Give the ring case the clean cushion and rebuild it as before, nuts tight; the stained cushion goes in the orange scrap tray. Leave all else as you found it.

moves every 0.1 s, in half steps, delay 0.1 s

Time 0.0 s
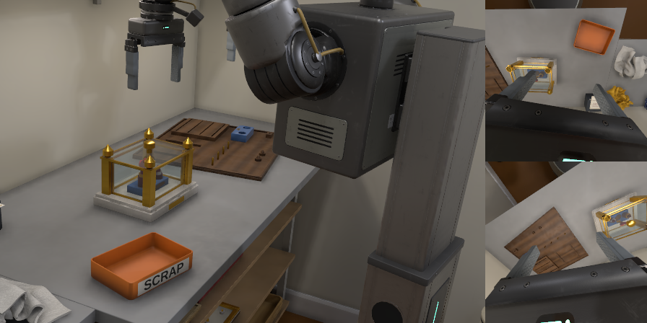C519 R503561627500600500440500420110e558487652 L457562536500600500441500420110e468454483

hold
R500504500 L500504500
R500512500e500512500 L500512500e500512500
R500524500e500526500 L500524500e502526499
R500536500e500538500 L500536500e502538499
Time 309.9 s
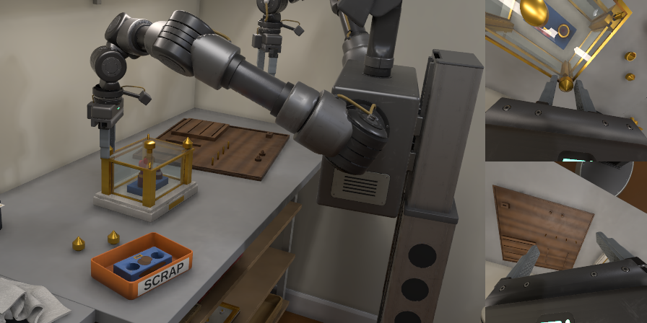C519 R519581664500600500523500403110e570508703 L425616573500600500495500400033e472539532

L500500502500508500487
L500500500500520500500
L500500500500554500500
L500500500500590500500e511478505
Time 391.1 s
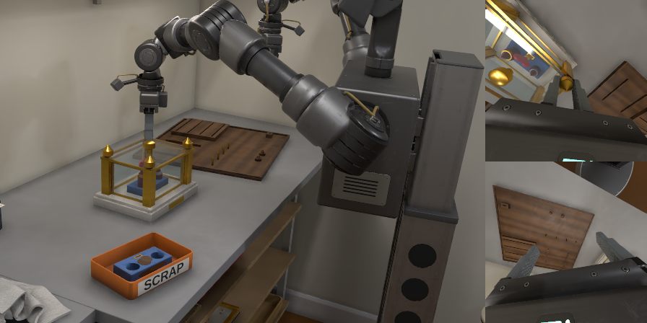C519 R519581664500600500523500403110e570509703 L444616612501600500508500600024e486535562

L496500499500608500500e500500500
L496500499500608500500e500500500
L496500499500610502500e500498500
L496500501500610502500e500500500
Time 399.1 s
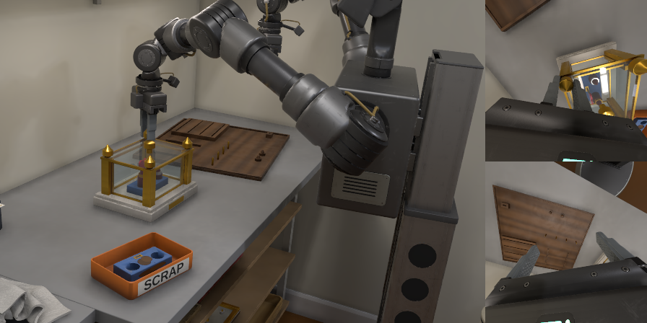C519 R519581664500600500523500403110e570509703 L443616611500600500559500419025e487534562

L500498500500446500500
L500500500500410500500
L500502500500394500500
L500502500500392500500
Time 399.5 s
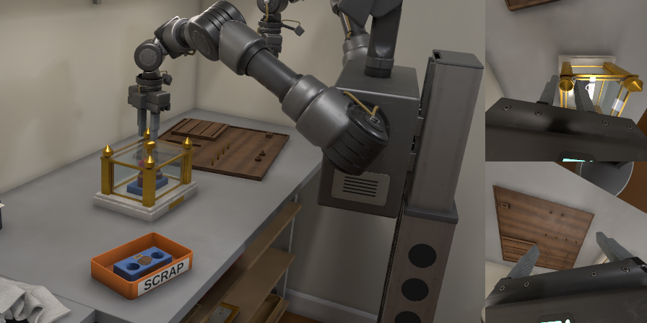C519 R519581664500600500523500403110e570509703 L443616612500600500585500448033e486536562

L500500498500390500500
L502500498500392500500e494512503
L502500500500392500500e500500500
L500500500500390500500e500500500
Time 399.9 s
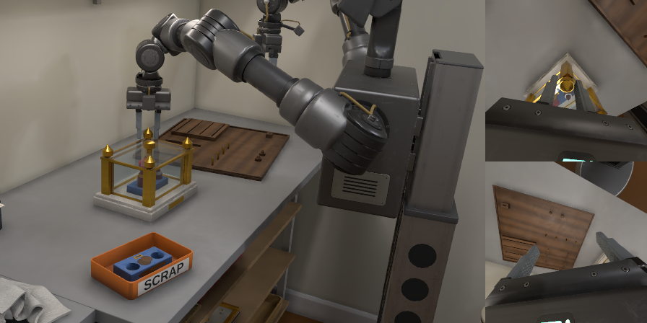C519 R519581664500600500523500403110e570509703 L443616611500600500596500526033e484540563

L500500500500392500500e500500500
L500500500500390500500e500500500
L500498500500390500500e502498500
L500498500500392500500e500502500
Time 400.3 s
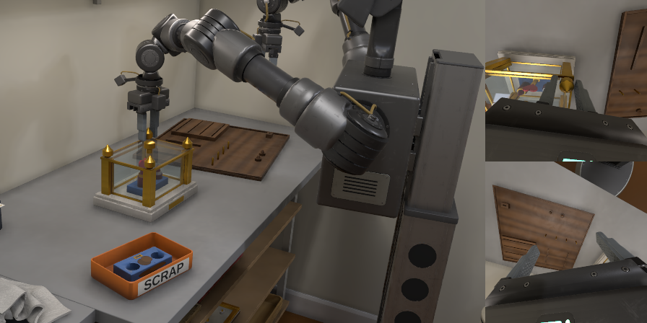C519 R519581664500600500523500403110e570509703 L443616611500600500546500589033e484540563

L500500500500392500500e500500500
L500500500500392500500e500498500
L500500500500392500500e500500500
L500500500500390500500e500500500
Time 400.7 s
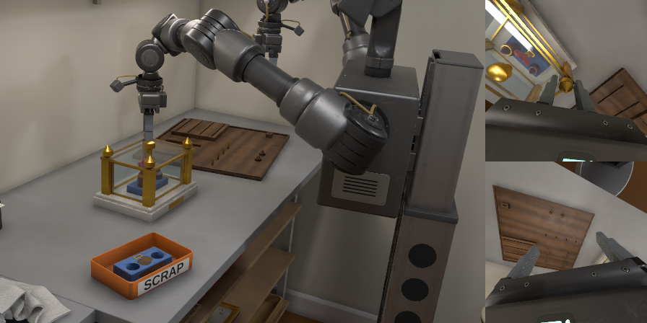C519 R519581664500600500523500403110e570508703 L443616612500600500467500594033e484540563

L500500500500388500500e500502500
L500498500500390500500e502498500
L502500500500392500500e502498500
L502500500500390500500e500500500
